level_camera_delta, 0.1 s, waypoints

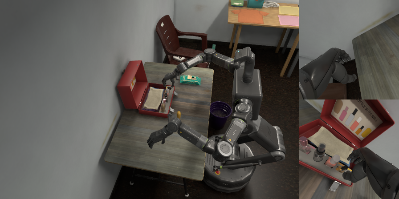R 108 1397 1561, 0 100 0, -97 0 25, 46, tips 15 17 124, 21 78 126, 4 78 125, -13 78 122, -28 80 109. L -3 1305 912, 0 100 0, 100 0 2, 55, tips 15 -12 124, 21 -82 126, 4 -82 125, -13 -83 122, -28 -85 109. Base. Camera 2257, -3 71 71, 100 4 0

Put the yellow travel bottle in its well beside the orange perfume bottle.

R508496496500499501516t500491500i500509500m500509500r500508500l501506500 L500500500500500500501t500500500i500500500m500500500r500500500l500501499 B500500500
